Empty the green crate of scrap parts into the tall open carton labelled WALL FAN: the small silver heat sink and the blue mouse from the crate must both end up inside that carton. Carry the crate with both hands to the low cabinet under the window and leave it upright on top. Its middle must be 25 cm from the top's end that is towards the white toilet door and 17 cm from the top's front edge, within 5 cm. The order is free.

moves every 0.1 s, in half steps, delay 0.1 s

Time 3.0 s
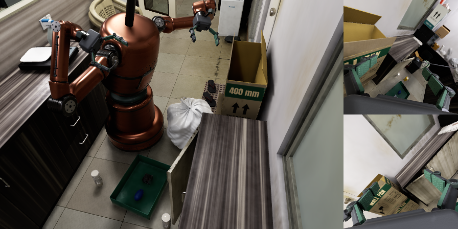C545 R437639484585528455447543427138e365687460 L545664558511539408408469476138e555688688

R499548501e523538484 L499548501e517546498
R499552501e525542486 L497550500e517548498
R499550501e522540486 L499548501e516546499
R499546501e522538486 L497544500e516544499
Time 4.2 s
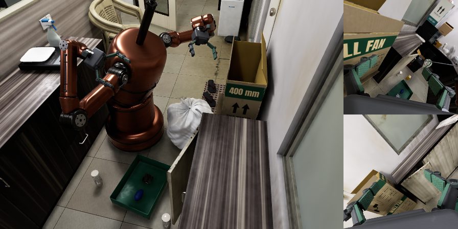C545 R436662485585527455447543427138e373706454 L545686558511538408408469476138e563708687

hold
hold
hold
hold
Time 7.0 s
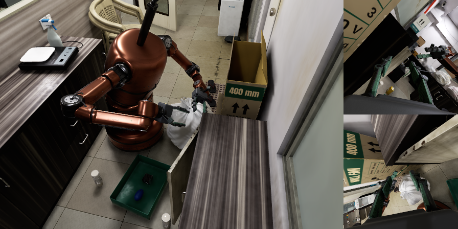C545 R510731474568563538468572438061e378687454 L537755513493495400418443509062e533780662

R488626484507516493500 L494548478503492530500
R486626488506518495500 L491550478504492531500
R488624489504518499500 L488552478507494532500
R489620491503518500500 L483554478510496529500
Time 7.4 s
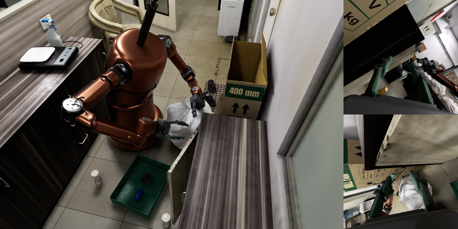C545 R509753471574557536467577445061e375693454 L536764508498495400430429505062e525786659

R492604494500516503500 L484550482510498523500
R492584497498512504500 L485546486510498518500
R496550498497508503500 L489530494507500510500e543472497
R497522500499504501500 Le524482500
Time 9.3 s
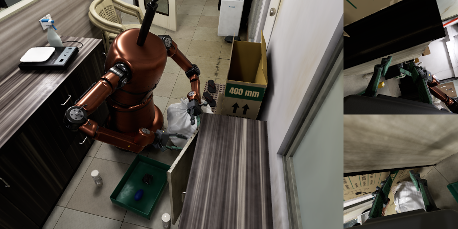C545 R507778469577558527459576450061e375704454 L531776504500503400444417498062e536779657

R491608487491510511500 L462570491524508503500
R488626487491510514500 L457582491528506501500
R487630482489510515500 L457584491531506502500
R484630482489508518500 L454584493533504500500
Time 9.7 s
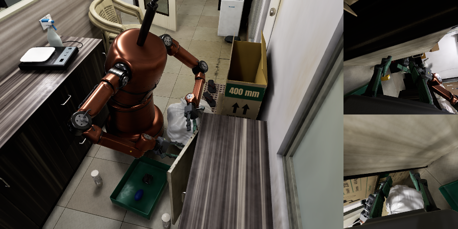C545 R505797466574565520452571449061e379711452 L524788502496516401445417488062e550767651

R480630478488508519500 L452582495534502499500
R474628475488504522500 L450580499536498498500
R468628470487502525500 L449580503534498496500
R458624468486500529500 L449580506534496496500e515460412
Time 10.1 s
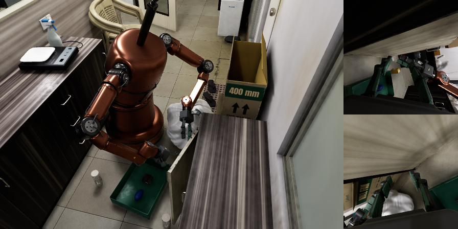C545 R502821463566574512442561446061e388718450 L515803501495536407445421472062e558757639

R448618463484498530500 L449580509533496495500
R433608461481496530500 L447576510533494492500
R416600457479494530500 L447576516534494491500
R402584457475492526500 L445572517533494489500
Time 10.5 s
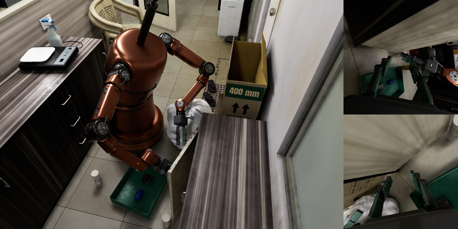C545 R493842457553585505434545440061e401719447 L506818503500553416443430456062e559752624

R389570457472490520500 L446570521532492490500
R379558461470490514500 L446568521530492489500
R374550465468490510500 L445568523530492489500
R373542469469490504500 L446566524530492486500e450516427
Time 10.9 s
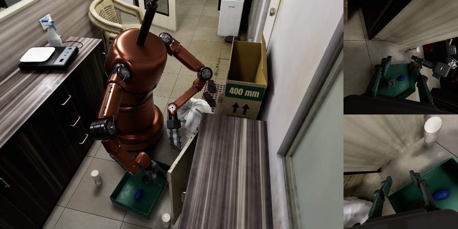C545 R474854450544590493434527430061e410715445 L497830506507568427441444441062e554753611

R370536472469488501500 L446564527529490487500e444520429
R368530473472488499500 L443562530530490486500e438526434
R370526475472488496500 L445562531528490486500e431532441
R368520473475486493500 L444560534529490485500
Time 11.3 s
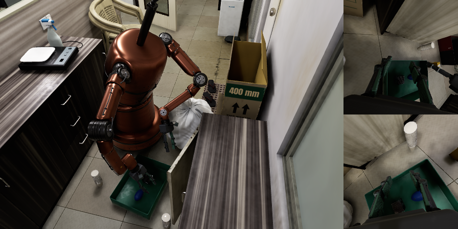C545 R451860444544587480439513422061e406717446 L487842511517579441441460429062e545757599

R370516475476486492500 L446556535528490483500
R370510472479484492500 L443554538528490483500
R373508472482484492500 L443554538526490484500
R373504469485482492500e449530519 L444550540525490483500
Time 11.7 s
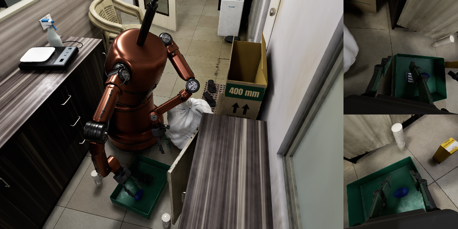C545 R427863439551581472447504415061e398722448 L477853517529586457443479421061e531764590

R378500469488482492500 L447548540525490483500
R392496473490484492500 L454538536522492486500
R418496480495488494500 L465528526516492488500
R451498487497492497500 L479516516
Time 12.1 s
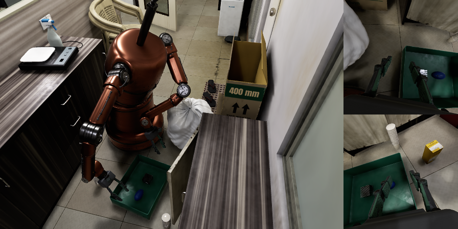C545 R407863434558576472457500410061e390728451 L468861524539587471446497416062e515770585

hold
hold
R500498500
hold
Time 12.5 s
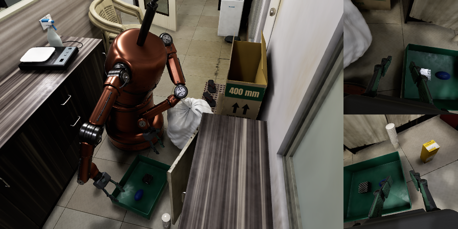C545 R402863433560576473459500409061e388730452 L466862525541587474447500415062e510772584

R501500499
R506516495
R512540489
R516570485
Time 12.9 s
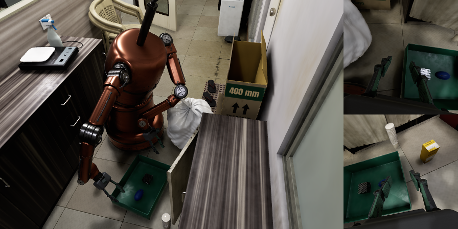C545 R403865432560576473459500409061e388731452 L466862525541587474447500415062e510772584

R522594483499500499500
R523602484
R522598488
R519580491
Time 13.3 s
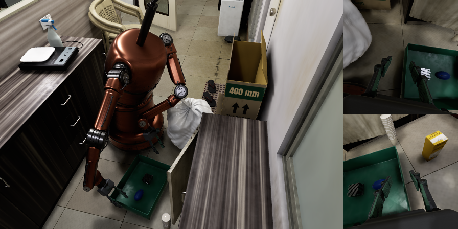C545 R407881430561575474460501409061e391746458 L466862525541587474447499415062e510772585

R513564494
R510552493
R507544496
R507528496
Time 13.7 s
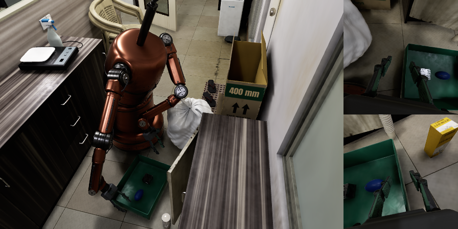C545 R409893428561575473459500409061e393761466 L466862525541587474447499415062e510772585

hold
hold
R499498501499500501460
R500498500499500501460
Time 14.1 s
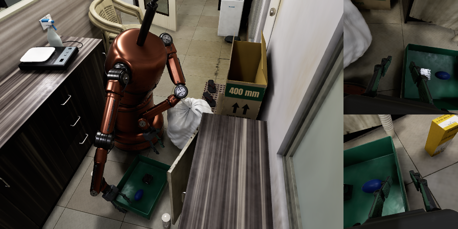C545 R410895428560575473459500409061e394765470 L466862525541587474447500415062e510772585

R500498500500500500460
R500500500500500500460
R500500500500500500460
R499500501500500500462
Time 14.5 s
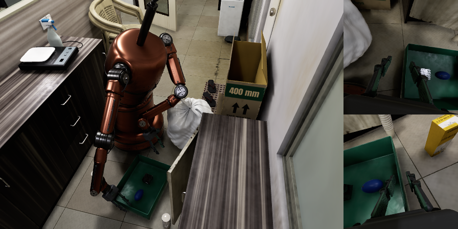C545 R410895428560575473459500409033e394765469 L466862525541587474447500415062e510772585

R500498500
hold
hold
hold
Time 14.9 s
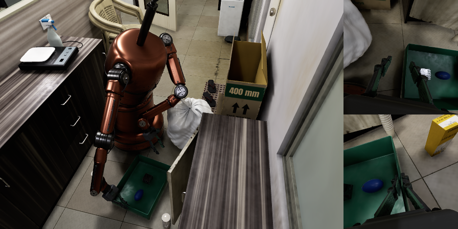C545 R410895428560575473459500409004e394765469 L466862525541587474447500415062e510772585

hold
hold
hold
hold
R505498506500504500500
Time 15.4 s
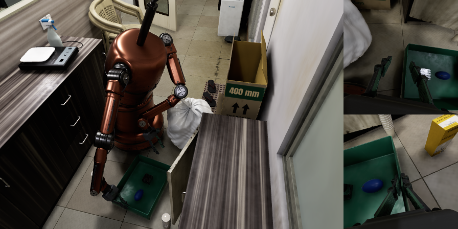C545 R410895428560575473459500409003e394765469 L466862525541587474447500415062e510772584

R515498514500508500500
R526498525500514500500
R534498532501520499500
R532498530501520499500e507478481
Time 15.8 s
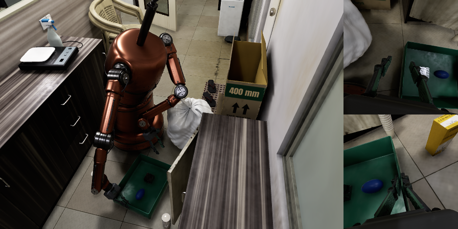C545 R412895431558575469455499411003e394763468 L466862525541587474447500415062e510772584

R527498524501516499500
R515498514
hold
R501498501
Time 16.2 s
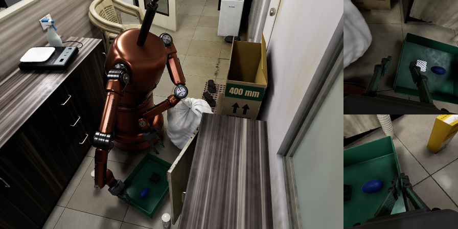C545 R417895435555575465447499415003e395760465 L466862525541587474447500415062e510772584

hold
hold
L503518495
L505540488500500497500
L511574482499498496500
